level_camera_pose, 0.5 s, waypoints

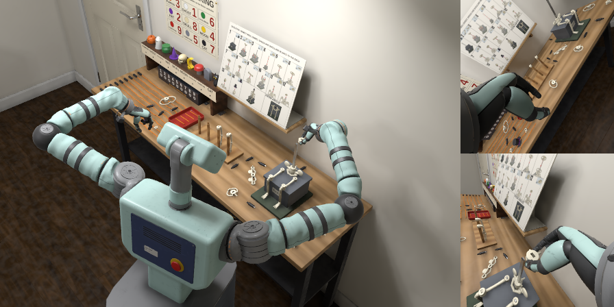R 284 1119 1281, -49 86 15, 25 -2 97, 11, tips 13 23 104, 13 55 106, 5 37 57. L -331 1159 1384, 0 100 -1, -91 0 -43, 14, tips 13 -21 105, 13 -58 106, 6 -37 62. Base. Camera 1409, 1 68 73, 100 -1 0
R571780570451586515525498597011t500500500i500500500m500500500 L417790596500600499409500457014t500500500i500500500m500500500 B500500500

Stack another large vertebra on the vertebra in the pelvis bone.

R568780571451585517527497596000t500505499i500494499 L417790596500600500409500457014
